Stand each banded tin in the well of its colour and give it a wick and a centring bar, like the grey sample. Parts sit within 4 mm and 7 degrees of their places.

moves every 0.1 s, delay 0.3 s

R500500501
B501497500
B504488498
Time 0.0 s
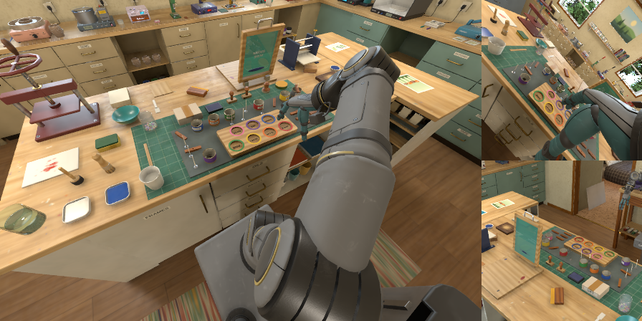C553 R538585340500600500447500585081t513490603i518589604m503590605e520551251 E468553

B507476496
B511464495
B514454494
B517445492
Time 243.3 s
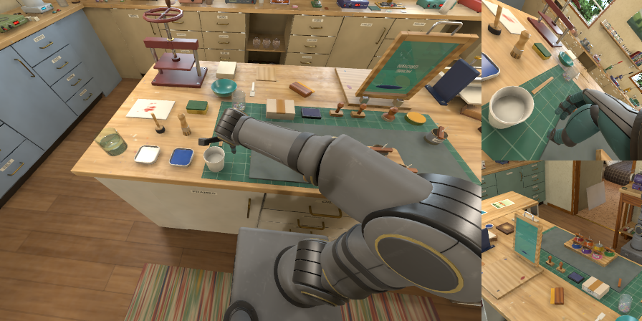C554 R496607348500600500508500600027t512520605i520559605m505559605e547539265 E506554

R518504530500521500500
R519503531500522500500
R519503531500522500500
R518502531500522500500
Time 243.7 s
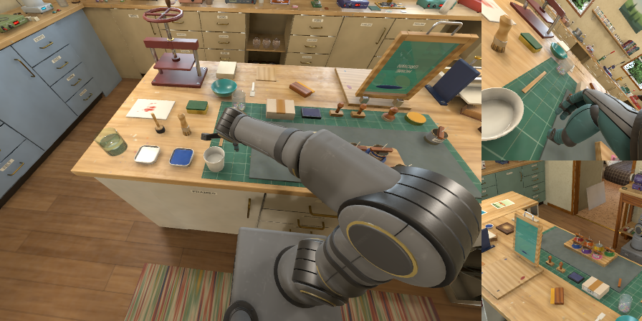C554 R500611354500600500523500597027t512520605i520559605m505559605e540540267 E506554

R519502531501522500500
R519501532501522500500
R519502531501522500500
R519503531500522500500
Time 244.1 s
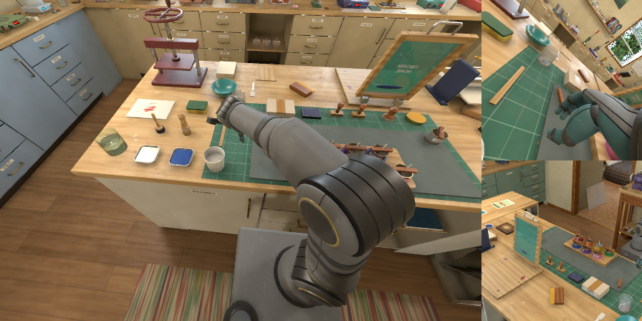C554 R506612364500600499548501588027t512520605i520559605m505559605e530542273 E506554

R519504531500522500500
R519504531500522500500
R519505531500522500500
R518507531500521500500
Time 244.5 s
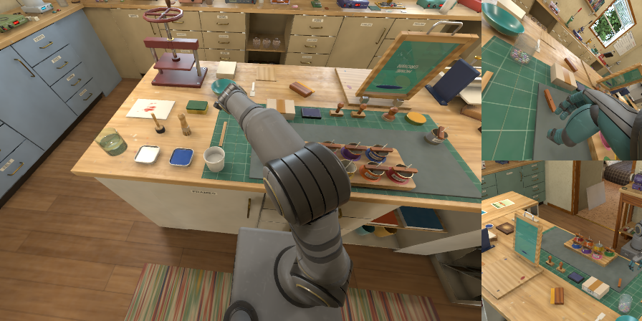C554 R512613375500600500570500572027t512520605i520559605m505559605e521547282 E506554

R517511529500520500500
R515516525501517500500
R513520519501514500500
R508520512500509500500
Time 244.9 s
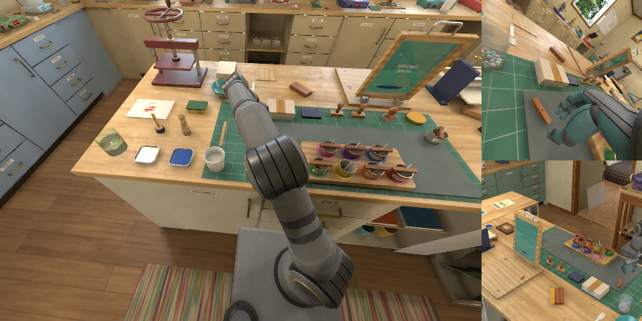C554 R518614386500600499586500551027t512520605i520559605m505559605e515557295 E506554

R505517506500505500500
R502510502
hold
hold
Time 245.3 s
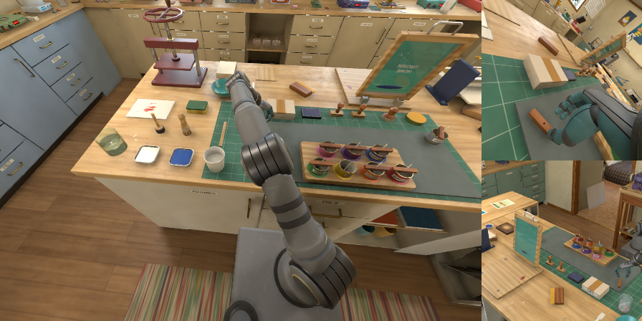C554 R523621393500600500594500534027t512520605i520559605m505559605e514567305 E506554

R501500500
hold
R501501500
R502504501
R503508501
R503512501
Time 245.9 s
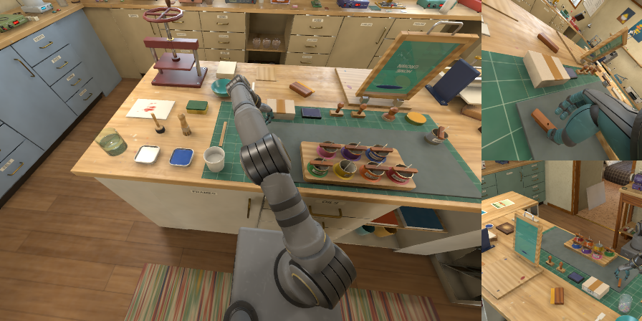C554 R523623394500600500594500533027t512520605i520559605m505559605e514568306 E506554

R503515501t500504500i500497500m500497500
R502515501t500506500i500495500m500495500
R501513500i500495500m500495500
R501510500t500505500i500495500m500495500
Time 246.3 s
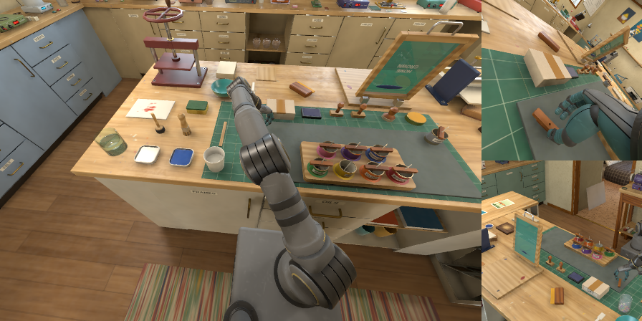C554 R524626394500600500594500533027t512520605i520559605m505559605e514569306 E506554

R501506500t500505500i500495500m500495500
R501503500t500505500i500495500m500495500
Rt500501500i500499500m500499500
Rt501505498i499498499m500498499
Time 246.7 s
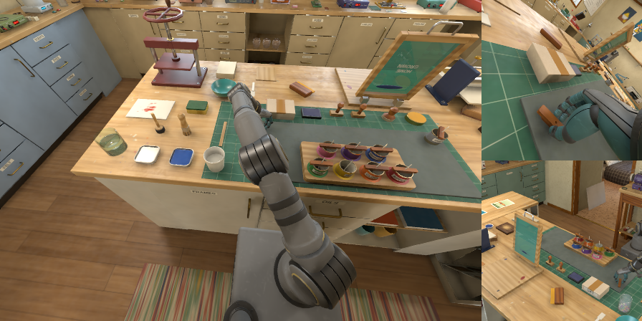C554 R524631394500600500594500533015t512526605i520554605m505554605e513570307 E506554

Rt501510497i499496498m500496498
Rt501512496i499495498m500495497
R501499500t501510497
R502492499t501508498i499496499m500497499
R505483496500498500500t501507498
R515473489500493500500t501506498i500497499
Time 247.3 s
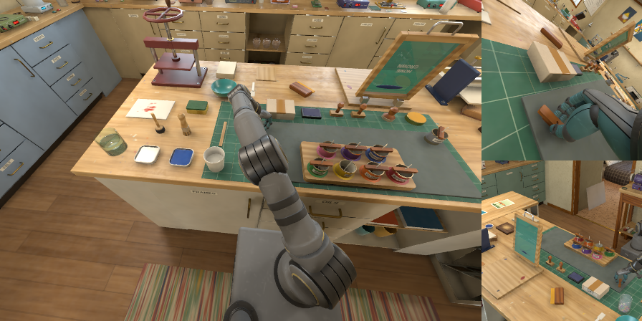C554 R524631394500600500594500533011t512528605i520551605m506552605e513570307 E506554

R525468480500488500500t501505498
R537467472500484500500m499497499
R543470466500481500500m499498499
R547474462500479500500i499498500
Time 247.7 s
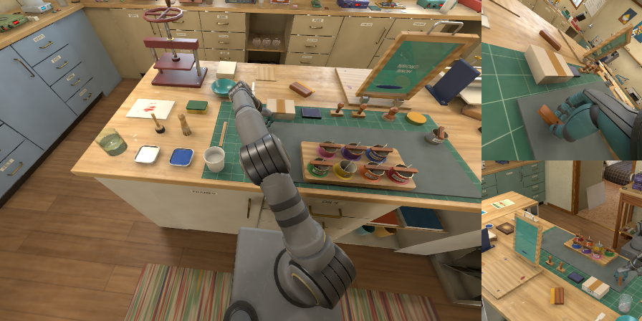C554 R525627393500600500594500535011t513528604i520552605m506552605e514567305 E506554

R548477461500478500500t500505499m500498499
R549480460499477500500
R549481461499477500500
R549483461499478500500i500497499
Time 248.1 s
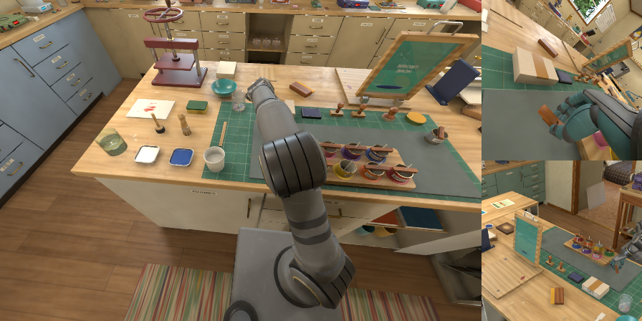C554 R539616383500600500584500555012t513528604i520552605m505552605e523550290 E506554

R548484461500478500500
R548485461500478500500e555499447
R548485461500478500500i500498499e555507447
R548487462499478500500
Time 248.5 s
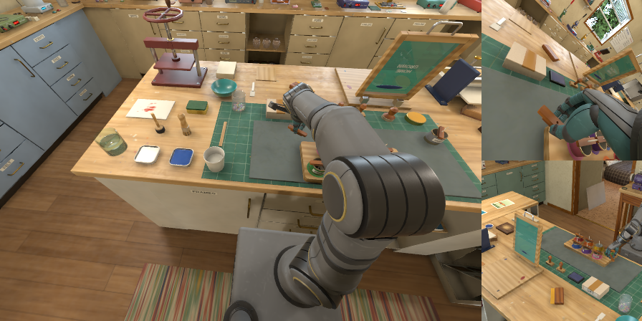C554 R555610369500600500566500575012t512528604i520552606m505552605e541540272 E506554

R548489462499478500500
R547491463499478500500
R545494464500479500500
R539499469500481500500e539532466
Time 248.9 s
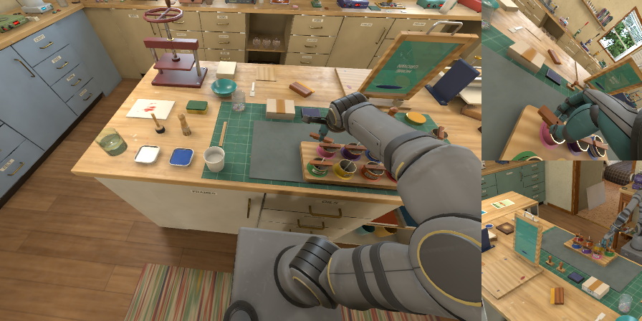C554 R572604356500600500543500590012t512527604i520552605m505552605e560541254 E506554

R532505475500485500500e531529474
R522510484499490500500
R512512491499494500500
R505509497
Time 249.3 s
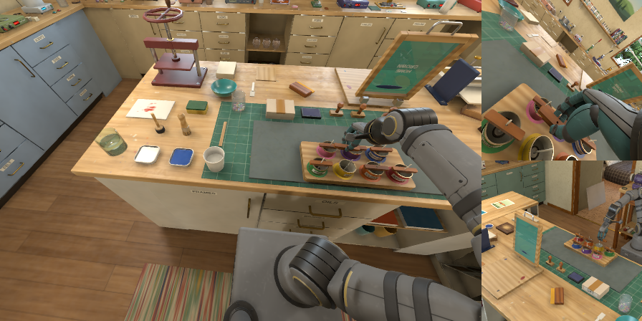C554 R587602343500600501520499598012t512527604i520552605m505552605e575551239 E506554

hold
hold
hold
hold
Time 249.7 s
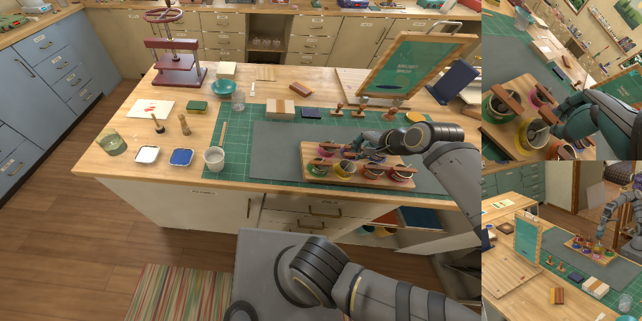C554 R593606339499600500510500600012t512527604i520552605m505552605e581557235 E506554

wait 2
R500503500500501499500
R500506499
R500511499500501500500
R500514500
R500519501
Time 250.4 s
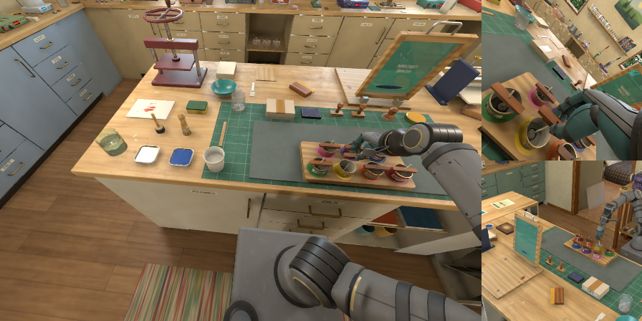C554 R593607338500600500510500599012t512527604i520552605m505552605e580557235 E506554

R500521501
R500521501
R500518501
R500514501
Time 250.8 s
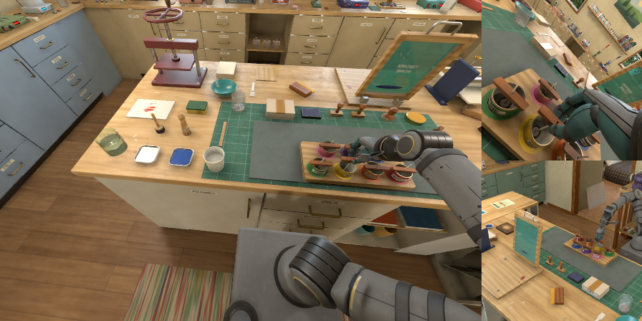C554 R593612338500600500511500599012t512527604i520552605m505552605e580557235 E506554

R500510500
R501506500
hold
R500501501
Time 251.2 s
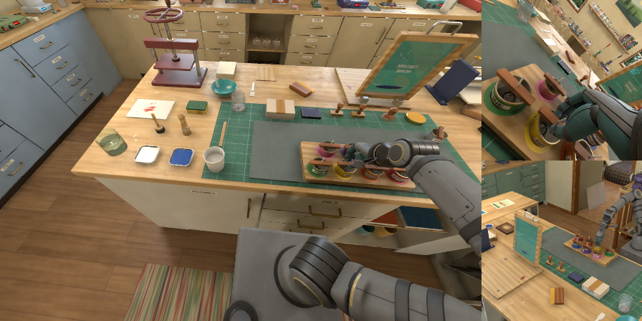C554 R593618338500600500511500599012t512527604i520552605m505552605e580556236 E506554

R500501501
hold
hold
hold
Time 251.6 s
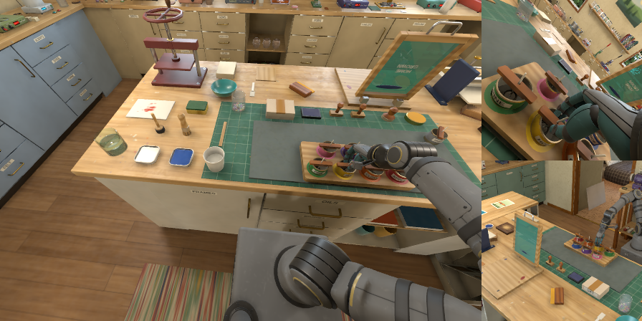C554 R593619338500600500511500599012t512527604i520552605m505552605e580556236 E506554

R500499501t501502500i500499500m500499500
Rt500499500i500500501m500500501
R500498501i500501500m500501500
R500496501t500501500i500500499m500500499
R500490500t500500499i500501499m500501499
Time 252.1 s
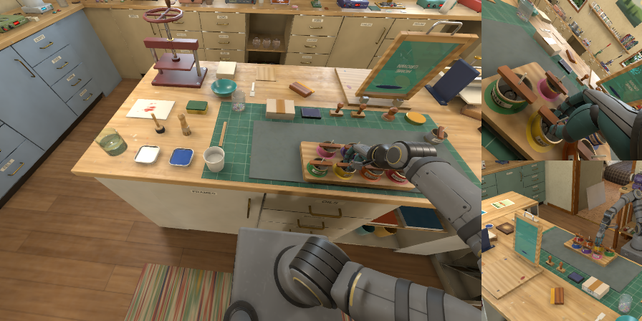C554 R593619338500600500511500599013t513527605i520552605m505552605e580556236 E506554

R500482500t500499500i500502500m500501500
R498471499t500492500i500507500m500507500e499503494
R495461498t500487500i500512500m500512500e497502493
R489453495t500483500i500516500m500516500e495502491
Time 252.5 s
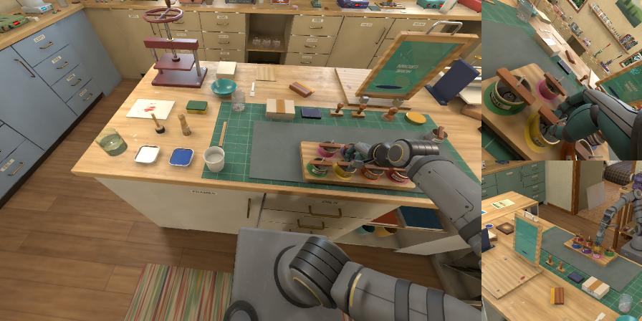C554 R593617338500600500511500599015t512526604i520553605m505553605e580556236 E506554

R484448493t500485500i500515500m500515500e493500491
R481448491m500509500e492499492
R480451491e492498494
R482458491e494498496
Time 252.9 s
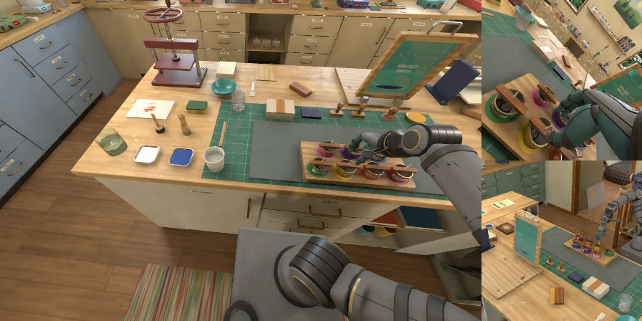C554 R591603337500600500511500599042t512512605i520567605m505567605e579556234 E506554

R484465492e495499497
R488476494500500500500e497499498
R491485496
hold
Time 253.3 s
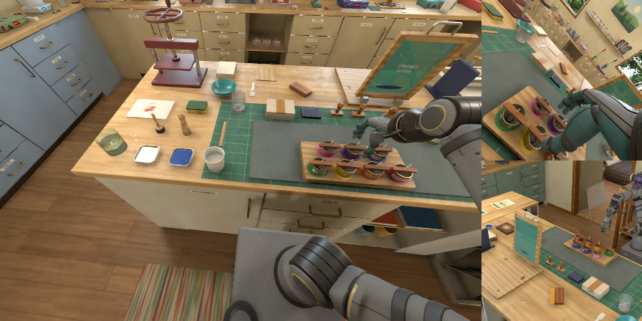C554 R584587334500600500511500599056t512505605i520574605m505573605e576556231 E506554

hold
hold
hold
hold
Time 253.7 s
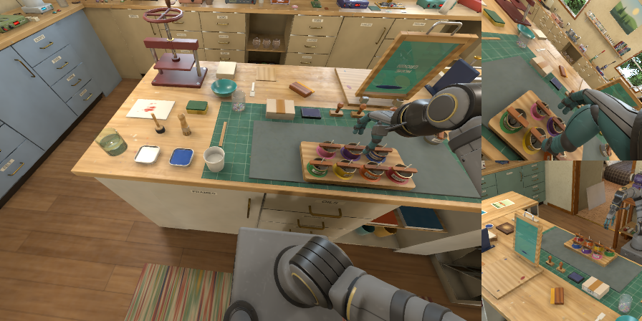C554 R581582332500600500511500599056t512505605i520574605m505573605e575556230 E506554

R500500501
hold
R499500502
hold
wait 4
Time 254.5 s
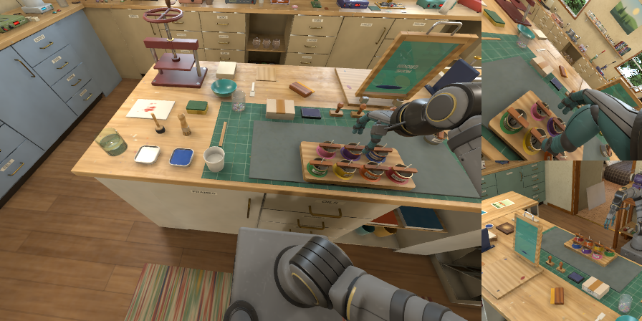C554 R581582332500600500511500599056t512505605i520574605m505573605e575556231 E506554

hold
hold
hold
hold
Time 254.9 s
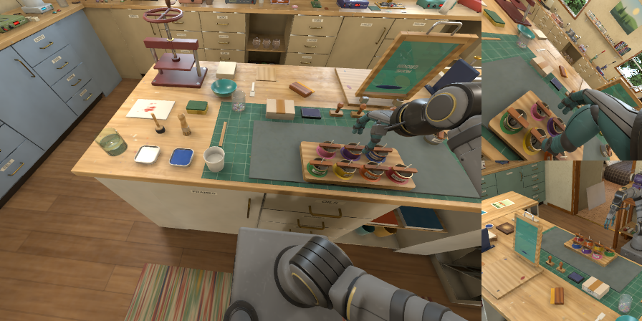C554 R581582332500600500511500599056t512505605i520574605m505573605e575556231 E506554

hold
hold
hold
hold
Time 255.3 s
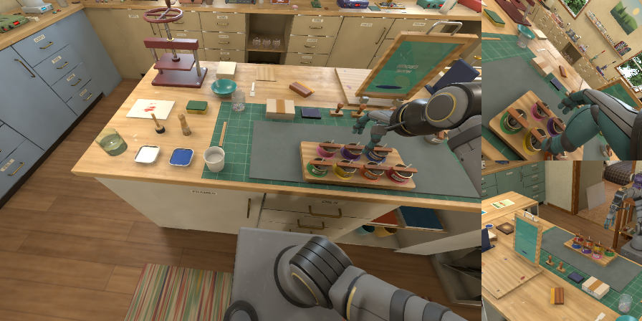C554 R581582332500600500511500599056t512505605i520574605m505573605e575556231 E506554

done
